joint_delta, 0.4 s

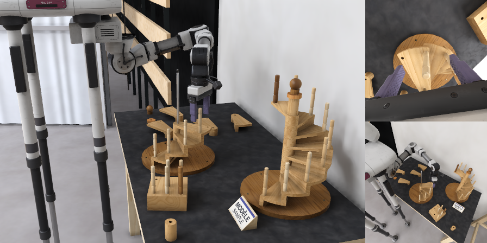R joints -7 104 87 118 77 86 -66, 499 -341 232, 1 -1 -100, -70 -71 0, 88. Torso joints 683. Base. Camera 118 -1687 746, 21 91 -36, 97 -23 0

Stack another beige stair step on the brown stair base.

R499504493498493505502500 B500500500
